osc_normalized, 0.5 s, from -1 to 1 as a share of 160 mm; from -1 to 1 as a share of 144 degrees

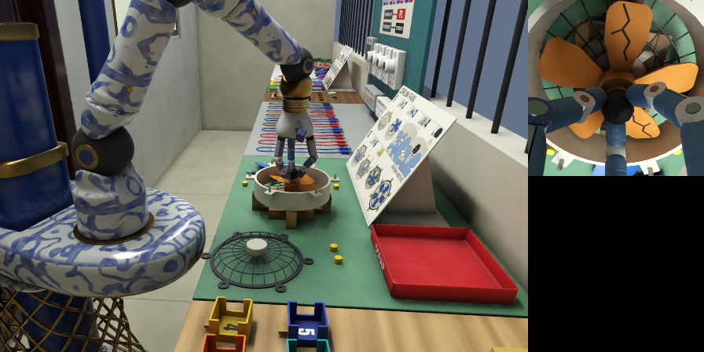R 358 291 907, 1 0 -100, -100 7 -1, 21, tips 0 -18 146, 18 8 147, -16 9 146. Base. Camera 612 -569 1256, -33 87 -38, 93 36 1

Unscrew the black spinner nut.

[-0.001, -0.002, -0.002, 0.000, 0.001, 0.274, 0.63, 0.000, -0.082, 0.028, 0.100, 0.055, 0.046, -0.103, 0.028, 0.040, 0.000, 0.000, 0.000]
